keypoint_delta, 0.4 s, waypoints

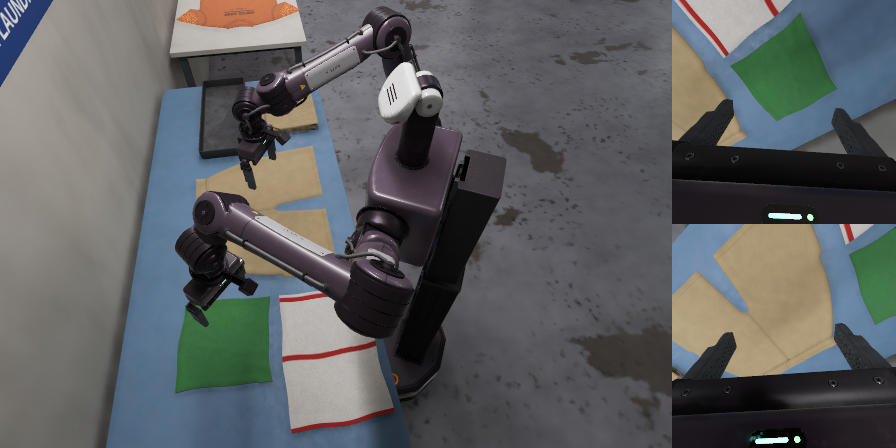R -202 747 753, 0 100 0, -35 0 -94, 110. L -244 753 369, -7 100 5, -52 0 -86, 110. Base. Camera 1105, 0 80 60, 100 0 0

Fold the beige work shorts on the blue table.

R500500501501500499501499499 L438594522408469576472494520 B500500500
